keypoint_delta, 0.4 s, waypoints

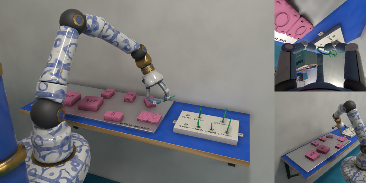R 126 497 1036, 47 84 -26, 88 -47 8, 27, tips 0 -22 131, 19 10 132, -19 11 132. Base. Camera 584, 0 40 92, 100 0 0

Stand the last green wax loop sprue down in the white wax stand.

R508510503543463460519484509t500500501i498500500m502500500 B500500500
